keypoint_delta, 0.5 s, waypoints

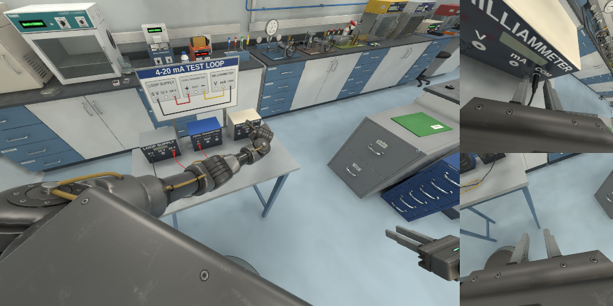R 487 492 115, -19 71 68, 96 0 26, 30. L 157 595 681, 4 57 82, 81 -50 31, 30. Head 25 49. Camera 659, 0 76 65, 100 0 0

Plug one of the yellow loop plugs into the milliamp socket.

R500500500 L498500500502501499502501500
